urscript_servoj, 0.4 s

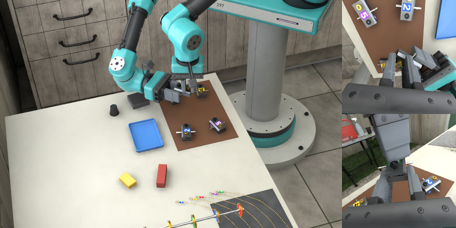R joints 2 76 44 71 82 61, 788 -18 862, -1 100 0, 100 1 -1, 30. L joints -20 66 56 -20 66 54, 788 17 903, 0 0 -100, 42 -91 0, 16. Camera 1988 660 2051, -63 -37 -68, -47 88 -5
servoj([0.0302, 1.3334, 0.7643, 1.2410, 1.4326, 1.0709]) # right
rq_move(175) # right
servoj([-0.3492, 1.1535, 0.9773, -0.3575, 1.1595, 0.9502]) # left
rq_move(213) # left

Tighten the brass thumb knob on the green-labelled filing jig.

servoj([0.0303, 1.3332, 0.7645, 1.2425, 1.4336, 1.0706]) # right
rq_move(255) # right
servoj([-0.3493, 1.1532, 0.9780, -0.3576, 1.1588, 1.2210]) # left
